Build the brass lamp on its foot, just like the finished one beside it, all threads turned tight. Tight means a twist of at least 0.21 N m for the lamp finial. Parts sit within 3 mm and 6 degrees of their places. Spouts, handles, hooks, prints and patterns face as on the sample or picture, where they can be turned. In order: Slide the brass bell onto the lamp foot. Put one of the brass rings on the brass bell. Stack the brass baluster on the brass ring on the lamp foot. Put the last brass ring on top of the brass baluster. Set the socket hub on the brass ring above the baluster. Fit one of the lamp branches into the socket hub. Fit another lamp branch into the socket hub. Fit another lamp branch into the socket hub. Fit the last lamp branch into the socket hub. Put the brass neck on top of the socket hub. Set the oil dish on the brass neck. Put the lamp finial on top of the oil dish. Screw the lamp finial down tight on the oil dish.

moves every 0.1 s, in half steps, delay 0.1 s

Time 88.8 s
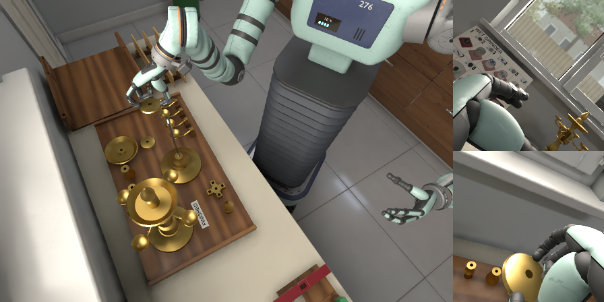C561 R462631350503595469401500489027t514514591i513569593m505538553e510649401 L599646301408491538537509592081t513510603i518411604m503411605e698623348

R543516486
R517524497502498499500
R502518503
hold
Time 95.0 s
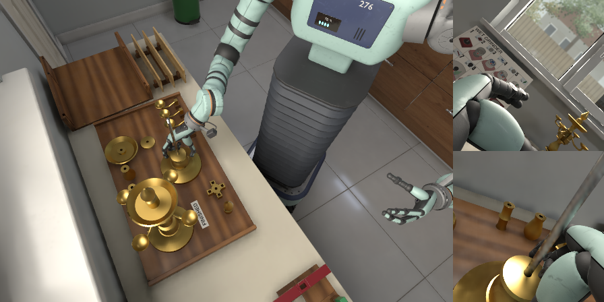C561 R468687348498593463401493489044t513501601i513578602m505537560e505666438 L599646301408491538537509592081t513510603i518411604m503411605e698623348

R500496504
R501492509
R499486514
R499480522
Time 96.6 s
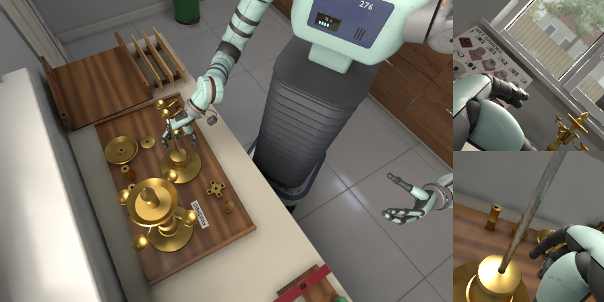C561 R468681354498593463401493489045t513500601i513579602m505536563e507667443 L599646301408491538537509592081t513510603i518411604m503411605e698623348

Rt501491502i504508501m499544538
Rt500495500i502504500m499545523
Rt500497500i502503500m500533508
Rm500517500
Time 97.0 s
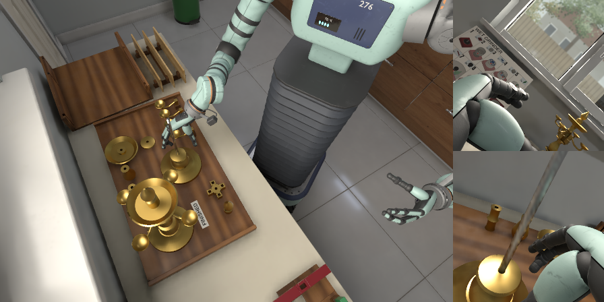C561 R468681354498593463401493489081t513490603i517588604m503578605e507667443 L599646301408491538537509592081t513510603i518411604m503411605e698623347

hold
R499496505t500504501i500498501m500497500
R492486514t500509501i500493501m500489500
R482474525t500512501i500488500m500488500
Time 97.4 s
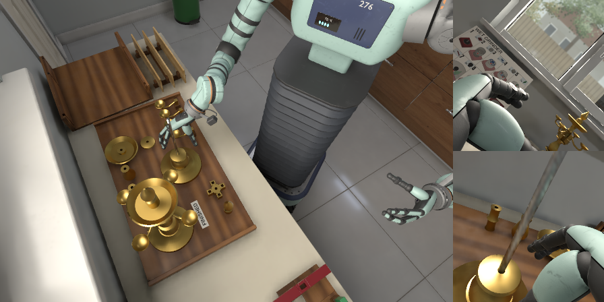C561 R468681355498593463401493488081t513491604i518587605m504588605e507667443 L599646301408491538537509592081t513510603i518411604m503411605e698623347

R457466533499500498500t500513500i500489500m500489500e474490515
R431462532t500511500i500490500e457480514
R415464521499500498500t500504500i500496500m500495500e449472505
R405470505498500497500t500504500i500496500m500496500
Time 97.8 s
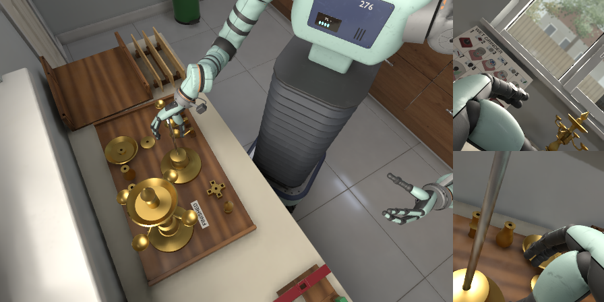C561 R456674361499593463401494488054t513506605i518573606m504574606e498663446 L599646301408491538537509592081t513510603i518411604m503411605e698623347

R405484485498498497500t500504500i500500499m500499500
R409496466498498497500t500510500i500496500m500498500
R421512450498500497500t500501500i500499500
R431526439496500498500
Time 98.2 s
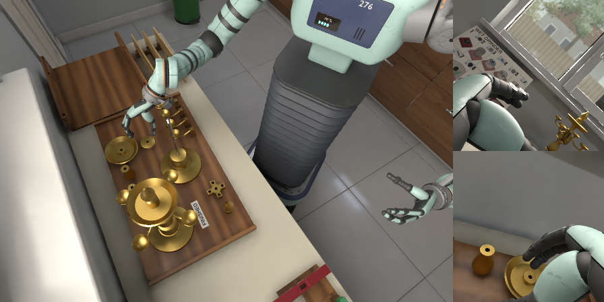C561 R436672356502592462401497487045t513512605i518570605m504571605e488654438 L599646301408491538537509592081t513510603i518411604m503411605e698623348

R448540436496500498500
R466552439498500497500
R483552456
R494542478498500501500
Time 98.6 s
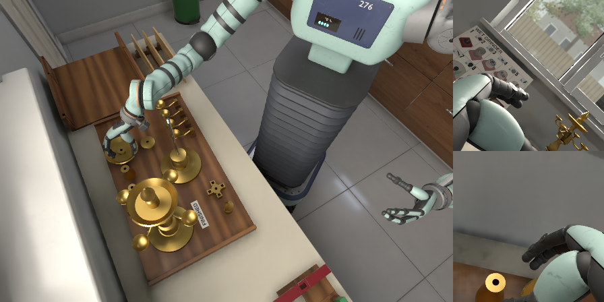C561 R426680343505592461401500487047t513510605i518570605m504570605e485648427 L599646301408491538537509592081t513510603i518411604m503411605e698623348

R500524493
hold
hold
hold
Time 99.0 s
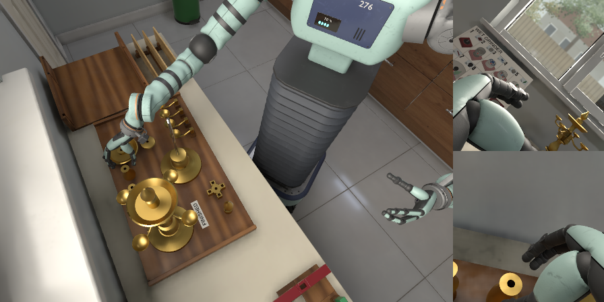C561 R425686340505591460401500487048t513510605i518570605m504570605e486648424 L599646301408491538537509592081t513510603i518411604m503411605e698623348

hold
hold
R503498501
hold
hold
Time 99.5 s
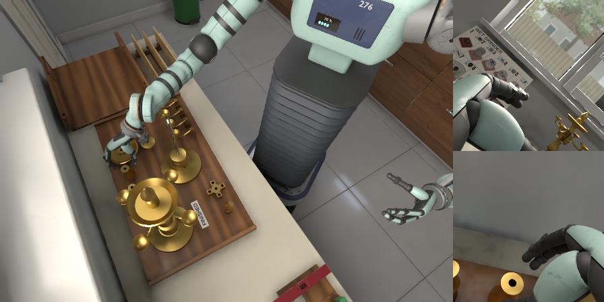C561 R426686340505591460401500487048t513510605i518570605m504570605e486648424 L599646301408491538537509592081t513510603i518411604m503411605e698623348

hold
R500504500t500504500i500495500m500495500
R501514497
R501516497t500504500i500495500m500495500
R502514499t500504500i500495500m500495500
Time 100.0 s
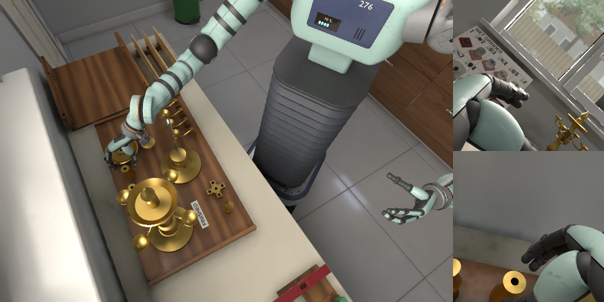C561 R426689339505591460401500487041t513513605i518566605m504566606e486647423 L599646301408491538537509592081t513510603i518411604m503411605e698623348

R500510500t500504500i500495500m500494500
R500506500t500504500i500495500m500495500
R501502502t500504500i500495500m500494500
Rt500505500i500495500m500494500
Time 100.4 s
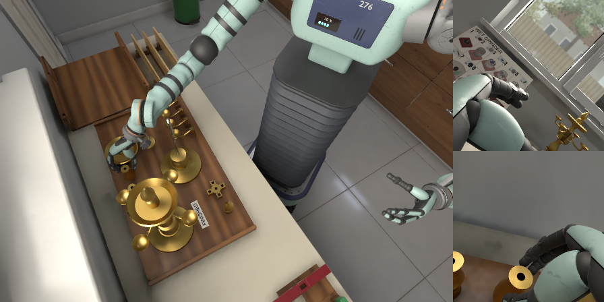C561 R426691339505592460401500487031t513517605i518560605m504560606e487647422 L599646301408491538537509592081t513510603i518411604m503411605e698623348

Rt500505500i500495500m500494500
Rt500505500i500494500m500494500
Rt500505500i500499500m500494500
Rt500505500m500500499
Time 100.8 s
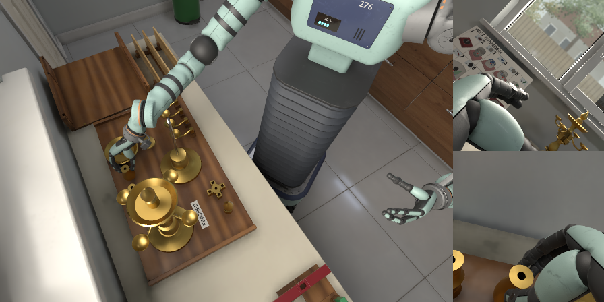C561 R426691339505591460401500487020t513522605i518555606m504553606e487647422 L599646301408491538537509592081t513510603i518411604m503411605e698623348

Rt500503499i500496499m500498499
Rt500508497i500492498m500496498
Rt501513496i500489497m500494498
Rt501515496i499489497m500494498
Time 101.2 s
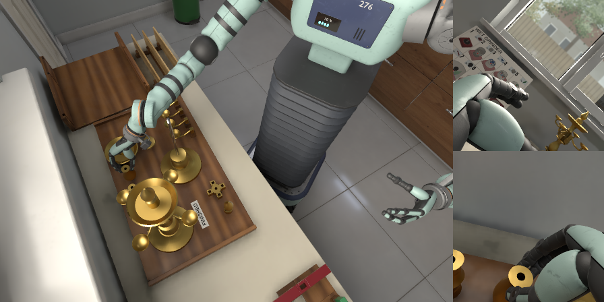C561 R426692339505592460401500487017t513523604i518553605m504552605e487648422 L599646301408491538537509592081t513510603i518411604m503411605e698623348

Rt501515496
hold
hold
hold
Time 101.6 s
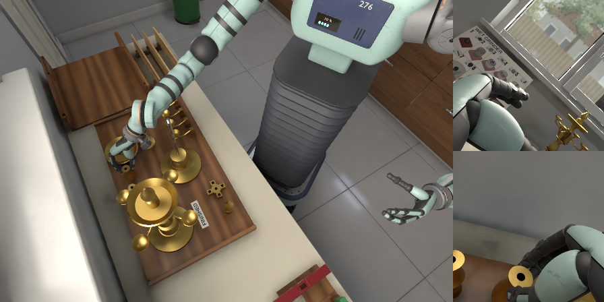C561 R426691339505591460401500487016t513524604i517553605m504551605e487648422 L599646301408491538537509592081t513510603i518411604m503411605e698623348

R499478503
R501456502
R504428500e487490505
R510406501
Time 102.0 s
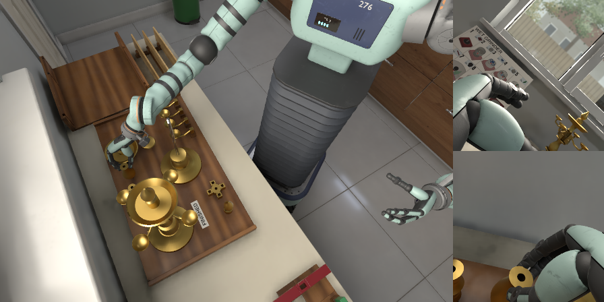C561 R426686338505592460401500487016t512524604i517553606m504551605e486647423 L599646301408491538537509592081t513510603i518411604m503411605e698623348

R517396501500498500500
R522394501502498499500
R527392502t503515495
R533394504503500501500
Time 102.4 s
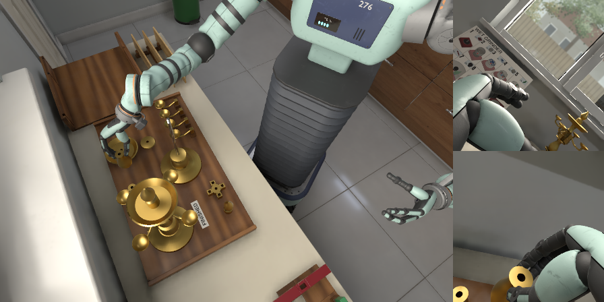C561 R430661338505592461401500486016t512524604i517553606m504551605e484645422 L599646301408491538537509592081t513510603i518411604m503411605e698623348

R538398505503500501500
R544400507504500500500e500482469
R548402511504500500500
R554406512504500500500
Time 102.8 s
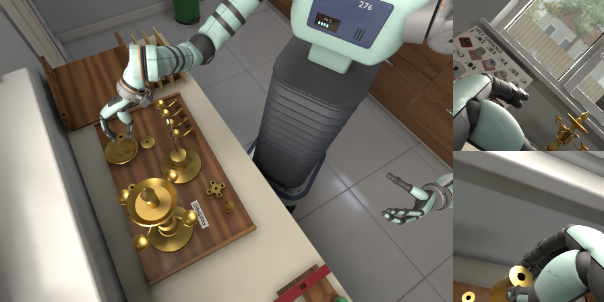C561 R439641340505593463401500487016t513524604i517553606m503551605e485642416 L599646301408491538537509592081t513510603i518411604m503411605e698623348

R560410515505498501500
R567416518507498500500
R574426523506500499500
R579438527507500500500
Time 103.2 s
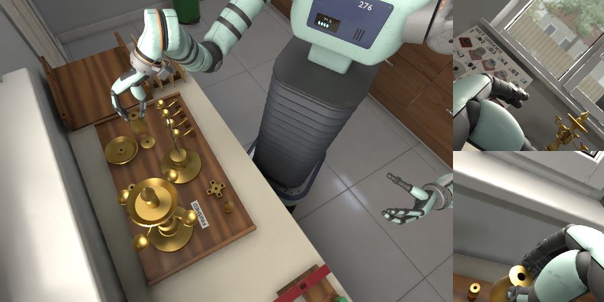C561 R451625343505594466401500486015t513524604i517553606m503551605e490641407 L599646301408491538537509592081t513510603i518411604m503411605e698623348

R573458528
R562480526504500500500
R538504517504500500500
R517518509
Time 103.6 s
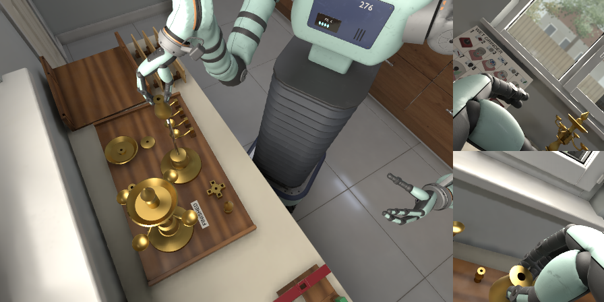C561 R466620348504595470401500486015t513524604i517553606m503551605e509642394 L600646301408491538537509592081t513510603i518411604m503411605e698623348

R505514504
hold
hold
hold
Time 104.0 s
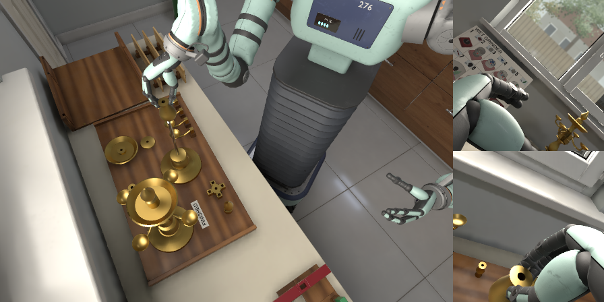C561 R467622348504595470401500486015t513524604i517553606m503551605e510644396 L599646301408491538537509592081t513510603i518411604m503411605e698623348

Rt501514496i500489496
hold
R499496505
R497494507
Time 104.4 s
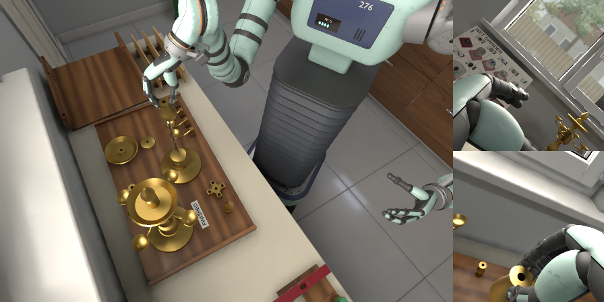C561 R467622348504595470401500486015t513524604i518553605m504551605e510644396 L599646301408491538537509592081t513510603i518411604m503411605e698623348

hold
hold
hold
R498498504
R495500503
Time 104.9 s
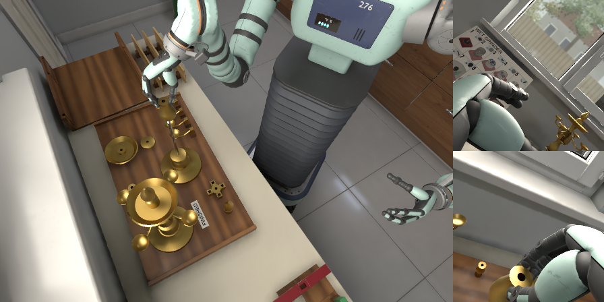C561 R467622349504595470401500486015t513524604i518553605m504551605e509644396 L599646301408491538537509592081t513510603i518411604m503411605e698623348

R495500503
R496500505
R498502504
R500504504
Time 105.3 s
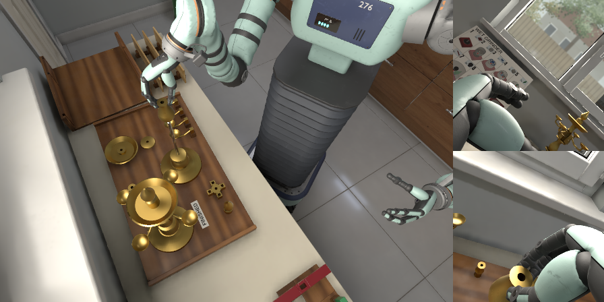C561 R466623349504595470401500486015t513524604i518553605m504551605e508644397 L599646301408491538537509592081t513510603i518411604m503411605e698623348

R500504504
R500504504
hold
hold
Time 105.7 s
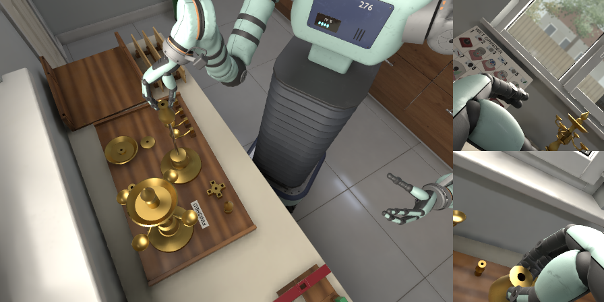C561 R466625349504595470401500486015t513524604i518553605m504551605e508646398 L599646301408491538537509592081t513510603i518411604m503411605e698623348

R499496503
hold
hold
R502502503500500504500
R505512504498500508500
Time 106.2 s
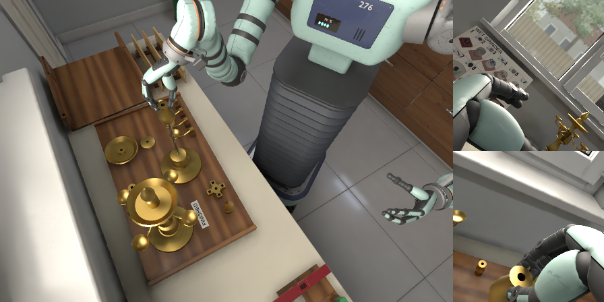C561 R466626348503596471401499486015t513524604i518553605m504551605e507646399 L599646301408491538537509592081t513510603i518411604m503411605e698623348

R502528508491500505500
R501544509488500500500
R500566507490500499500
R498582504495500499500
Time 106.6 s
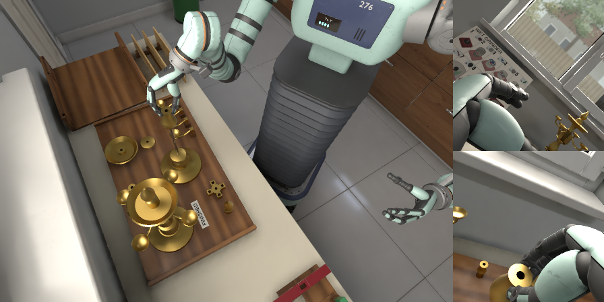C561 R467634349500594465401495487015t513524604i518552605m503551605e504652408 L599646301408491538537509592081t513510603i518411604m503411605e698623348

R499590503e479530582
R500592504t503514496m500496499e480524580
R500588504e487520568
R499582503e493516555
